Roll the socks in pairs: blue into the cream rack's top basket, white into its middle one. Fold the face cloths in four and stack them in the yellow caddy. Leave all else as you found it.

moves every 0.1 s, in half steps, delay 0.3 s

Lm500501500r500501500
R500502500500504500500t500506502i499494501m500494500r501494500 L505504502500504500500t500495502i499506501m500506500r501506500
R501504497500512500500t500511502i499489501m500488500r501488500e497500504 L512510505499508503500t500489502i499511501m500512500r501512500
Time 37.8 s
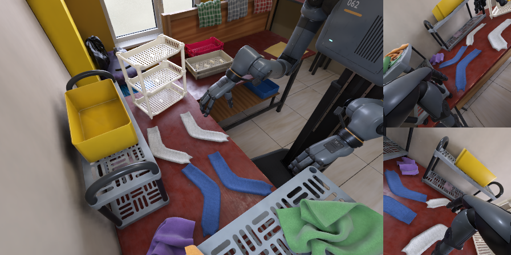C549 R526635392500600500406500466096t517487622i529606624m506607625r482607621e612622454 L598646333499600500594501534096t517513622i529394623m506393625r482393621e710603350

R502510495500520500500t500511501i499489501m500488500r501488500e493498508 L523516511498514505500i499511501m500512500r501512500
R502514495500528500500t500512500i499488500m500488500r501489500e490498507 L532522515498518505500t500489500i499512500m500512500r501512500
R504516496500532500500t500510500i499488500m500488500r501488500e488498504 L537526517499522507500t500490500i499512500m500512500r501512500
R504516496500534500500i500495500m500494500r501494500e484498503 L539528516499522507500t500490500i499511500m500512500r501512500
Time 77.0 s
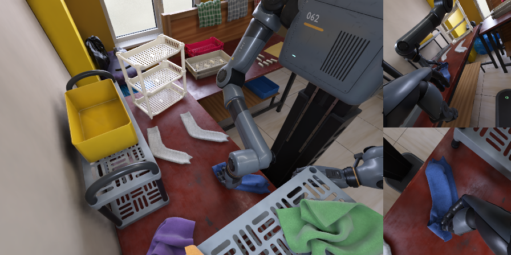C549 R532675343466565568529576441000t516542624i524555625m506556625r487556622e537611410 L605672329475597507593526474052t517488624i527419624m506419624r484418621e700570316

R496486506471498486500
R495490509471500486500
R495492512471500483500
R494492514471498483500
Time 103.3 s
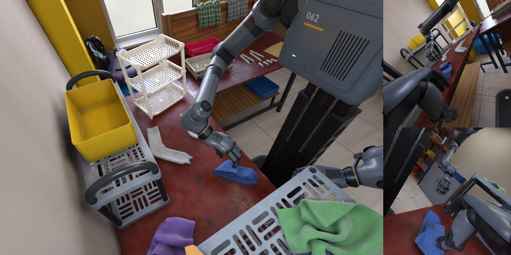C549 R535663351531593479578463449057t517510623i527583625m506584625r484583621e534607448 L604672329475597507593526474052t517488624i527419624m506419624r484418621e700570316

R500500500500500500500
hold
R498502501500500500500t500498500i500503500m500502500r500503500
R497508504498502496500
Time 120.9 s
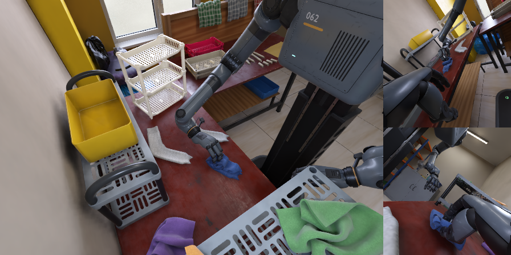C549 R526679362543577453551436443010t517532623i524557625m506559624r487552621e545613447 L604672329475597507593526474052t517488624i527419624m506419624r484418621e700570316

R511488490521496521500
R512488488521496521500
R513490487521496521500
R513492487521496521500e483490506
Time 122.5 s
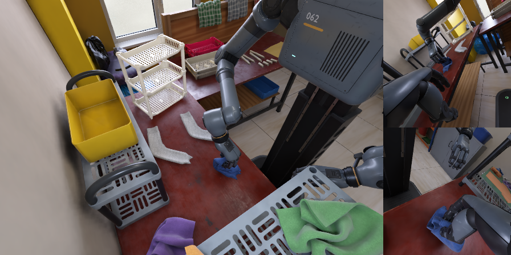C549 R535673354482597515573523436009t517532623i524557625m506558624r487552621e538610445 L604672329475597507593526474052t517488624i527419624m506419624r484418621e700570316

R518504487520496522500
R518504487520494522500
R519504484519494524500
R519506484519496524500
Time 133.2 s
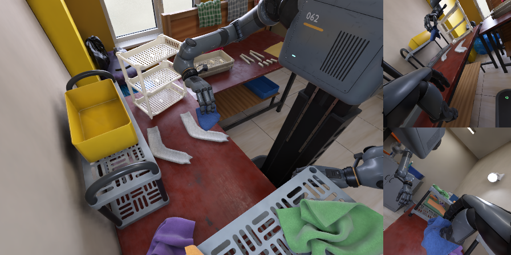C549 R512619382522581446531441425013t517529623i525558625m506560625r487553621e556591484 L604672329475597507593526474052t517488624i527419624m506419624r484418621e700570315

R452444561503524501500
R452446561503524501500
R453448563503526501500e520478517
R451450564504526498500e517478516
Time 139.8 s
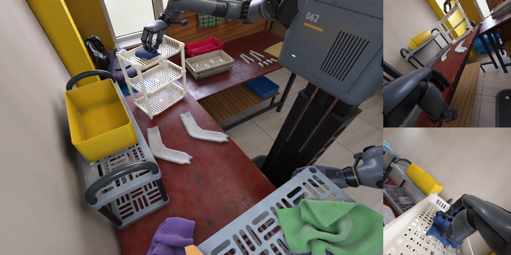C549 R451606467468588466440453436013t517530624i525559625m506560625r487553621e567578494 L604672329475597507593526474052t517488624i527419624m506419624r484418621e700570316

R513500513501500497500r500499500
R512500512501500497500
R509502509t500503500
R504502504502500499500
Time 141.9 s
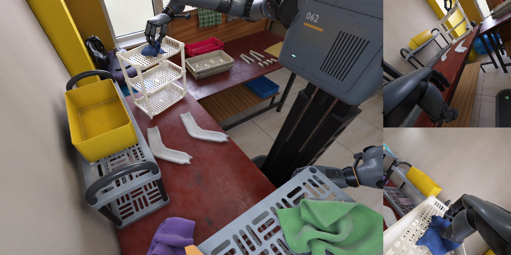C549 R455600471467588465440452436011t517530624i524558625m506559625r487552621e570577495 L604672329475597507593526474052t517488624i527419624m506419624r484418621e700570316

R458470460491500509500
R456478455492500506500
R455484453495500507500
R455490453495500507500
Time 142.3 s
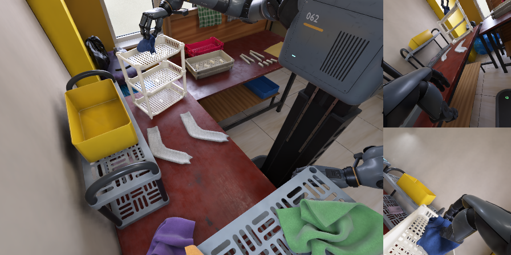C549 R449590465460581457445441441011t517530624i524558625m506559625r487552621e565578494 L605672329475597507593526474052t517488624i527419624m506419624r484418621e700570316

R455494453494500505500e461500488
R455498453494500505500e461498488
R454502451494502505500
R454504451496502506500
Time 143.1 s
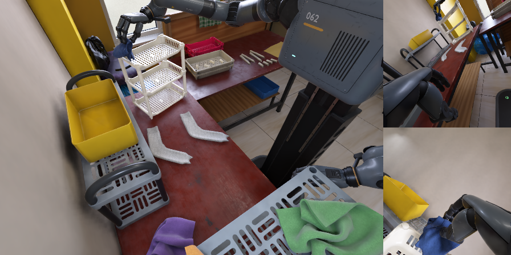C549 R428587444454574451450433446011t517530624i524558625m506559625r487552621e547580487 L604672329475597507593526474052t517488624i527419624m506419624r484418621e700570316

R474540470497500504500
R491538491e496516487
R508528507e509510500
R510514511
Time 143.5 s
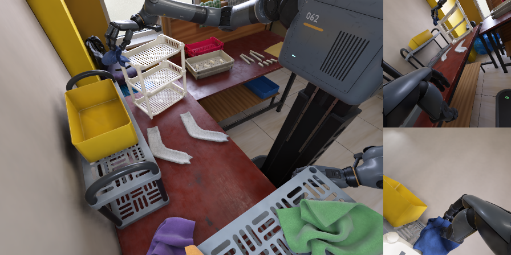C549 R420590436452572449451430448011t517530624i524558625m506559625r487552621e541582483 L604672329475597507593526474052t517488624i527419624m506419624r484418621e700570316

hold
hold
hold
hold
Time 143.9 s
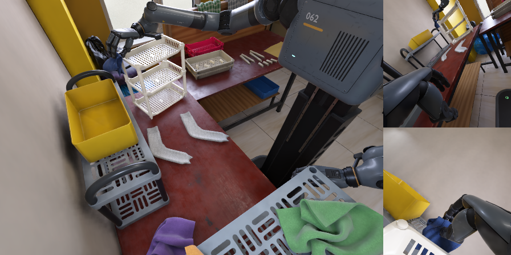C549 R420597435452571448452429448011t517530624i524558625m506559625r487552621e541585481 L604672329475597507593526474052t517488624i527419624m506419624r484418621e700570316

hold
hold
hold
hold
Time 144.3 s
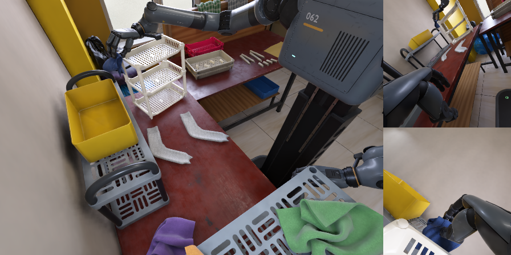C549 R420597435452571448452429448011t517530624i524558625m506559625r487552621e541585481 L604672329475597507593526474052t517488624i527419624m506419624r484418621e700570316

hold
hold
hold
hold
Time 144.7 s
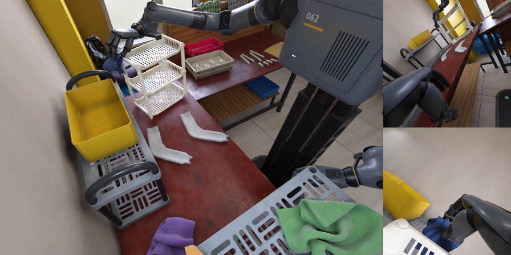C549 R420597435452571448452429448011t517530624i524558625m506559625r487552621e541585481 L604672329475597507593526474052t517488624i527419624m506419624r484418621e700570316

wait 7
R506500504
R512500510
R514500515
R519502520
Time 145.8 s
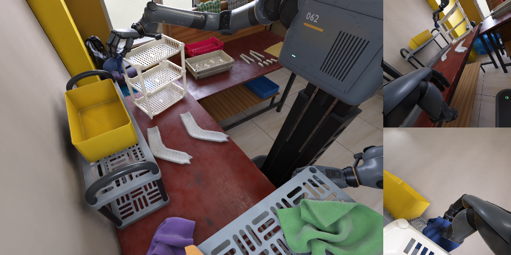C549 R420597435452571448452429448011t517530624i524558625m506559625r487552621e541585481 L604672329475597507593526474052t517488624i527419624m506419624r484418621e700570316

R521502521
R521502521501500497500
R519502520
R519504520502500499500
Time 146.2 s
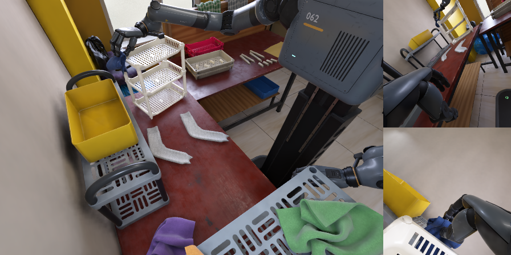C549 R424597440451571448452429448011t517530624i524558625m506559625r487552621e545586483 L604672329475597507593526474052t517488624i527419624m506419624r484418621e700570316

R519506520504500498500
R520510519504500496500
R519510520505500493500
R518512518507500492500e512480516
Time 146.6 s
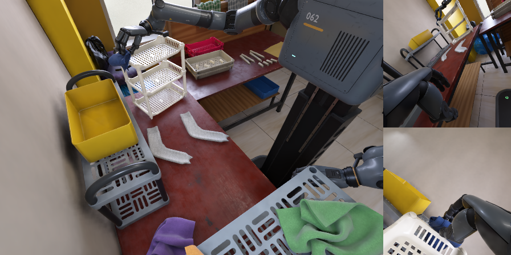C549 R428598444452572450451431447011t517530624i524558625m506559625r487552621e549586485 L604672329475597507593526474052t517488624i527419624m506419624r484418621e700570316

R517514516509498491500
R514516515511498490500
R514518515509500491500
R516518514509500491500
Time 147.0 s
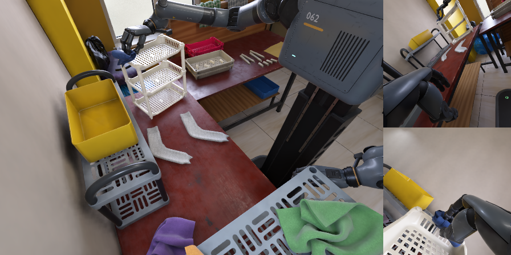C549 R432600448457577454447436444011t517530624i524557625m506559625r487552621e552582488 L605672329475597507593526474052t517488624i527419624m506419624r484418621e700570316

R516516514509500491500
R516514514511500490500
R517514516511500490500
R515512517511500490500
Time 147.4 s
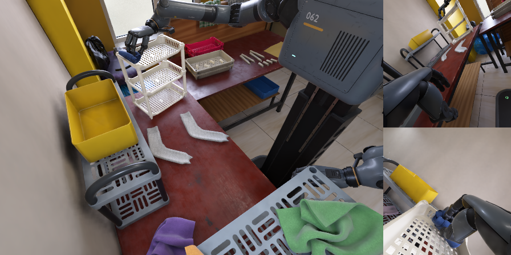C549 R436605452462583459443444440011t517530624i524557625m506558625r487552621e554579490 L604672329475597507593526474052t517488624i527419624m506419624r484418621e700570316

R513508513509500491500
R510506511505500493500
R505504506503500496500
R502504504
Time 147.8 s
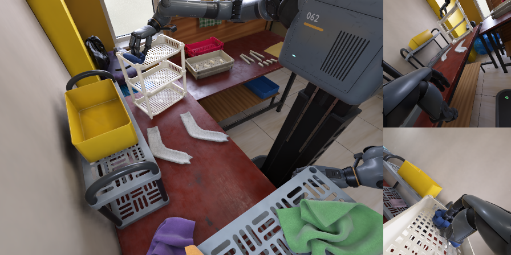C549 R439607455467588465440452436011t517530624i524557625m506559625r487552621e556576492 L605672329475597507593526474052t517488624i527419624m506419624r484418621e700570316

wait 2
R497498499t500501499i500501500m500501500r500503500
R496494497t500491500i501513501m500512501r499513501
R496494497t500481500i502525501m500522501r497530501
Rt500478500m500525500r497531499
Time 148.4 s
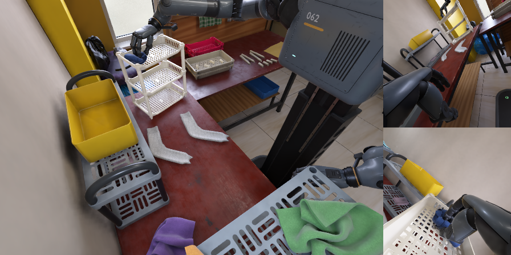C549 R440607456469589467439454435012t517530624i524557625m506559625r487552621e556575493 L605672329475597507593526474052t517488624i527419624m506419624r484418621e700570316

R499496498i502518499m500520499
R500498500t500486499i501509499m500510499r499510498
R501500502t500488498m500503499
R499500503t500490499
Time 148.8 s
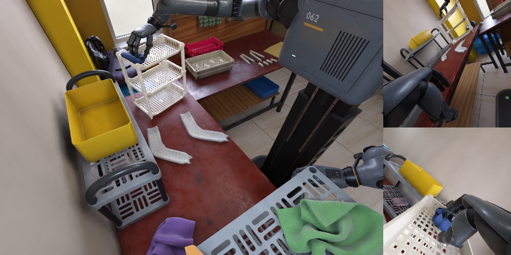C549 R439606456469589466439454435044t517517624i526578626m506578626r485577623e556574493 L604672329475597507593526474052t517488624i527419624m506419624r484418621e700570316

R500500500t500492499
R500498500
R500498500e502492504
R500498500
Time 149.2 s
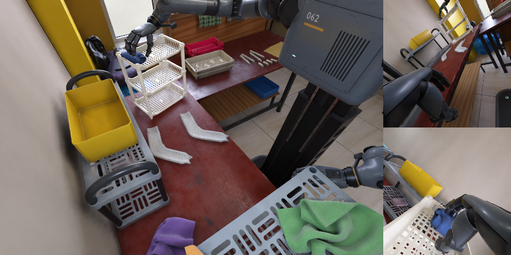C549 R440605456469589467439454435064t517506623i527587625m506588624r484587621e556574493 L605672329475597507593526474052t517488624i527419624m506419624r484418621e700570316

R500496500t500499500
Rt500501501
R499496498t500504501
R499494498t500505501
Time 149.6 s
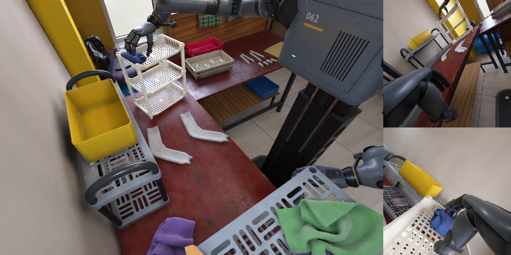C549 R440604456469589467439455435069t517502623i527587625m506587624r484587621e556573494 L604672329475597507593526474052t517488624i527419624m506419624r484418621e700570316

hold
R501492502
R508478507504500498500
R513462513504500496500
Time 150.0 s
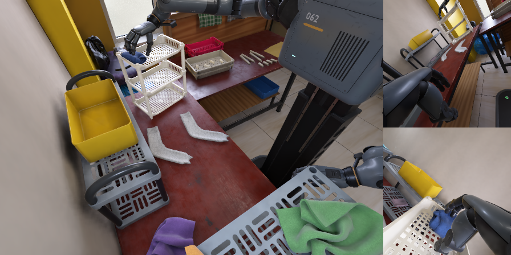C549 R439604456469589467439454435066t517504624i527587625m506587624r484587621e555572494 L604672329475597507593526474052t517488624i527419624m506419624r484418621e700570316

R518454514506500495500
R521452512507500492500
R525454510511502490500
R524456508512504488500e515456513
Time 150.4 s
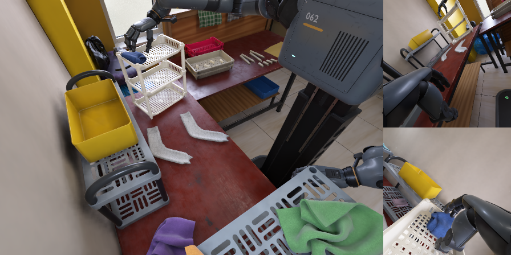C549 R441598458471590469438457434065t517506624i527587625m506587624r484587621e557568495 L604672329475597507593526474052t517488624i527419624m506419624r484418621e700570316

R526458507513504487500e510454511
R525460505513504487500e511462508
R515474504
hold
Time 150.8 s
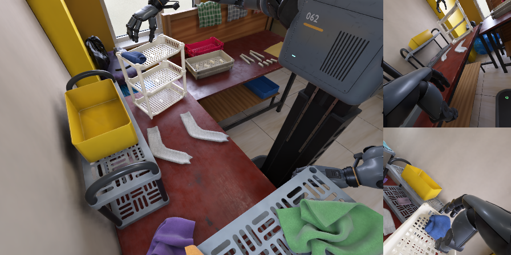C549 R446589460476594475435466433065t517506624i527587625m506587624r484587621e559562497 L604672329475597507593526474052t517488624i527419624m506419624r484418621e700570316

hold
R500502500
R503500496t500502500i500498500m500497501r500497500
R506498481502502499500t500507500i499492500m500492501r501491500
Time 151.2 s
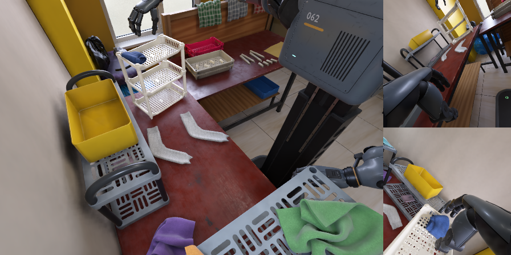C549 R450584461481596482432474432065t517506624i527587625m506587624r484587621e561557498 L605672329475597507593526474052t517488624i527419624m506419624r484418621e700570316

R512498461503504496500t500511500i499489500m500488500r501488500
R519498435504504496500t500510500i499488500m500488500r501488500
R525496416504506496500t500510500i500495500m500494500r500495500e506474504
R526496409504506496500t500508500i499494500m500495500r500496500e501484502
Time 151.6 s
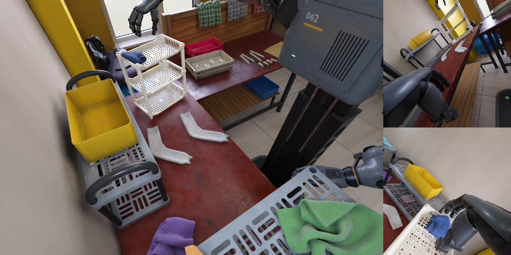C549 R451584458482597482431475433056t517509624i527582625m506583625r484582621e561557499 L604672329475597507593526474052t517488624i527419624m506419624r484418621e700570316

R529496410504506496500t500501500i500497500m500498500r500497500e489498496
R526494409504508496500t500504499i499493499m500496499
R526496409502508495500t500500499i500499500m500499500
R529500410502506495500t500505499i500498499m500499499
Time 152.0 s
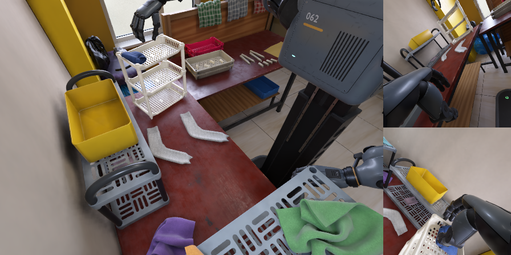C549 R456583444484598486427479434037t517520624i526574625m506574625r485574621e562553499 L604672329475597507593526474052t517488624i527419624m506419624r484418621e700570316

R527496411504506496500t500501500i500502500m500500501
R526496409504506496500t500502500i500499500m500499500
R528496408504506494500t500505500i500497500m500498500
R528496408504508494500t500499501i500501501m500500499
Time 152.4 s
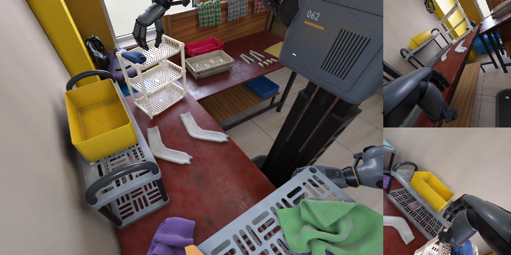C549 R463583422488599490423484438030t517523623i526569624m506571624r485571621e555548497 L604672329475597507593526474052t517488624i527419624m506419624r484418621e700570316

R527496411504508494500i500502500m500501500
R527496411502506495500t500497500m500501500
R527496411502506495500
R527496411502508495500e451424437
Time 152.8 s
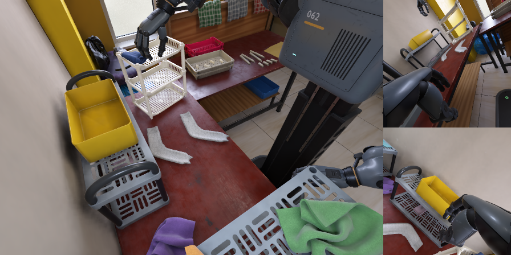C549 R468582405491599494420490442026t517526623i525568624m506570624r485571621e547541494 L604672329475597507593526474052t517488624i527419624m506419624r484418621e700570316

R526494409502508495500e456426428
R528496408504506494500
R528496412504506494500
R521496429501506497500
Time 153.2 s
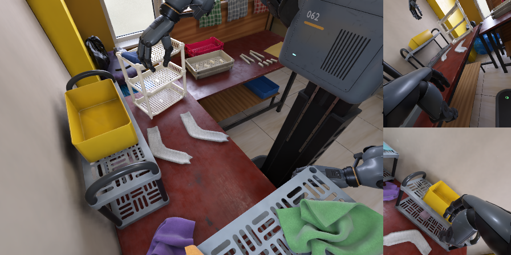C549 R474581386495600497416494446031t517523623i526571624m506571624r485571621e536524482 L604672329475597507593526474052t517488624i527419624m506419624r484418621e700570316

R515496450501504497500
R508498476
hold
R501500502
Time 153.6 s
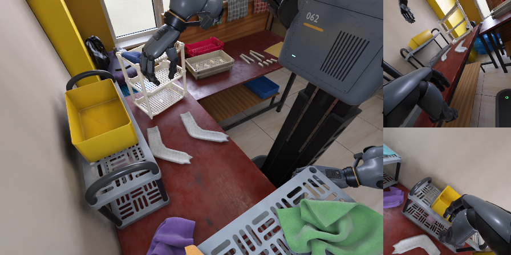C549 R480580367499600500413499450031t517523623i526571624m506571624r485571621e529510465 L604672329475597507593526474052t517488624i527419624m506419624r484418621e700570316

hold
B500500499
B495500491
B487500477
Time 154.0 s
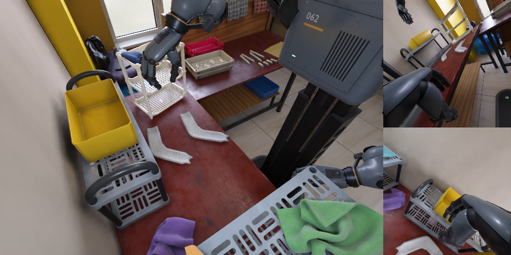C549 R481580364500600500413500451031t517523623i526571624m506571624r485571621e528508461 L604672329475597507593526474052t517488624i527419624m506419624r484418621e700570316

R503498505 B477501460
L504498504 B470502445
B464502434
R504498504 B459503429
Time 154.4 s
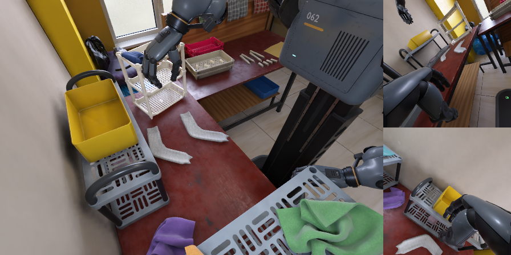C549 R483581370500600501411501454031t517523623i526571624m506571624r485571621e537508469 L605673331476597508592525471052t517488624i527419624m506419624r484418621e701570313

L500500500 B458503427
B459503429
B463503436
B468502445
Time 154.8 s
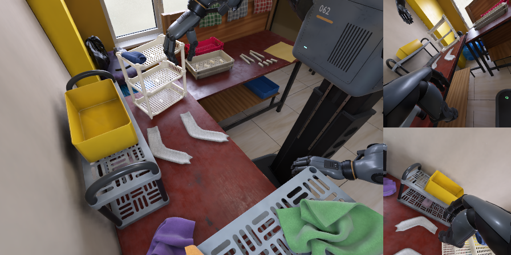C549 R495580400500600500405500469031t517523623i526571624m506571624r485571621e561508485 L609672340477597511586525456052t517488624i527419624m506419624r484418621e700570307

B476502460
R496502496 B485501476
R493502495 L496502497 B494501491
R491502495 B499501494
